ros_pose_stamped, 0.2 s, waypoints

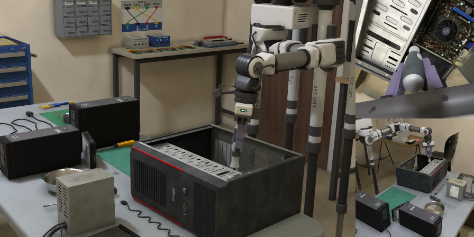R 740 307 241, 10 -3 -99, -78 -62 -6, 31. Base. Camera 1837 1256 731, -64 -71 -28, -75 67 1
pose: {position: {x: 0.7395, y: 0.3071, z: 0.2409}, orientation: {x: -0.899, y: 0.434, z: -0.051, w: 0.009}}
gripper: {position: 0.0309}
base: {forward: 0.0000, left: 0.0000, turn_left: 0.000}

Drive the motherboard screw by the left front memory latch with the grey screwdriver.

pose: {position: {x: 0.7382, y: 0.3045, z: 0.2419}, orientation: {x: -0.984, y: 0.173, z: -0.053, w: -0.001}}
gripper: {position: 0.0216}
base: {forward: 0.0000, left: -0.0001, turn_left: 0.000}
